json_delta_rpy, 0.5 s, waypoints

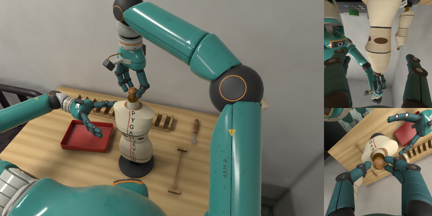R 384 97 404, 0 0 -100, 43 90 0, 30, tips 0 -24 146, 12 23 146, -12 23 147. L 381 196 246, -4 -100 0, 100 -4 1, 126, tips 0 75 145, 12 -74 147, -12 -74 147. Base. Camera -83 -126 834, 69 19 -70, 31 -95 5

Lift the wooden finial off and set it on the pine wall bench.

{"right": {"position": {"x": -0.9, "y": 1.8, "z": -0.8}, "rotation": {"roll": -0.4, "pitch": 0.4, "yaw": -65.1}, "grip": 0.23, "thumb": {"thumb_x": 0.0, "thumb_y": 0.4, "thumb_z": 0.2}, "index": {"index_x": 0.0, "index_y": -0.2, "index_z": -0.1}, "middle": {"middle_x": 0.0, "middle_y": 0.6, "middle_z": 0.3}}, "left": {"position": {"x": -0.1, "y": -0.2, "z": -0.7}, "rotation": {"roll": 0.0, "pitch": 0.1, "yaw": 0.0}}, "base": {"forward": -0.1, "left": 0.0, "turn_left": 0.0}}
